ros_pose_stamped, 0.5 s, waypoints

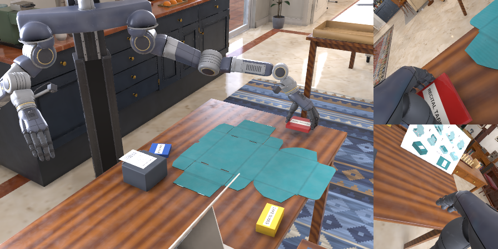R 486 -249 932, 10 3 -99, 96 26 11, 96, tips 15 -12 123, 21 106 124, 4 106 125, -13 107 122, -28 104 102. L 456 755 809, 0 0 -100, -79 -61 0, 93, tips 15 9 124, 21 -99 125, 4 -99 126, -13 -99 121, -27 -94 107. Base. Camera 1666 -151 1596, -84 28 -48, 33 94 -3
right_pose: {position: {x: 0.4864, y: -0.2494, z: 0.9320}, orientation: {x: 0.607, y: 0.793, z: 0.042, w: 0.032}}
right_gripper: {position: 0.0960}
right_thumb: {thumb_x: 0.0150, thumb_y: -0.0120, thumb_z: 0.1231}
right_index: {index_x: 0.0211, index_y: 0.1057, index_z: 0.1242}
right_middle: {middle_x: 0.0040, middle_y: 0.1063, middle_z: 0.1253}
right_ring: {ring_x: -0.0125, ring_y: 0.1067, ring_z: 0.1216}
right_little: {little_x: -0.0281, little_y: 0.1044, little_z: 0.1022}
left_pose: {position: {x: 0.4557, y: 0.7554, z: 0.8091}, orientation: {x: -0.896, y: 0.443, z: 0.000, w: 0.002}}
left_gripper: {position: 0.0935}
left_thumb: {thumb_x: 0.0153, thumb_y: 0.0095, thumb_z: 0.1238}
left_index: {index_x: 0.0208, index_y: -0.0988, index_z: 0.1251}
left_middle: {middle_x: 0.0039, middle_y: -0.0993, middle_z: 0.1256}
left_ring: {ring_x: -0.0128, ring_y: -0.0993, ring_z: 0.1211}
left_little: {little_x: -0.0275, little_y: -0.0939, little_z: 0.1071}
base: {forward: 0.0000, left: 0.0000, turn_left: 0.000}

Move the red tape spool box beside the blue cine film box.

right_pose: {position: {x: 0.4863, y: -0.2497, z: 0.9320}, orientation: {x: 0.607, y: 0.793, z: 0.042, w: 0.032}}
right_thumb: {thumb_x: 0.0149, thumb_y: -0.0120, thumb_z: 0.1231}
left_pose: {position: {x: 0.4552, y: 0.7553, z: 0.8602}, orientation: {x: -0.895, y: 0.446, z: -0.002, w: -0.002}}
left_gripper: {position: 0.0787}
left_thumb: {thumb_x: 0.0153, thumb_y: -0.0058, thumb_z: 0.1269}
left_index: {index_x: 0.0203, index_y: -0.0886, index_z: 0.1266}
left_middle: {middle_x: 0.0040, middle_y: -0.0956, middle_z: 0.1258}
left_ring: {ring_x: -0.0126, ring_y: -0.0977, ring_z: 0.1213}
base: {forward: 0.0000, left: -0.0001, turn_left: 0.000}
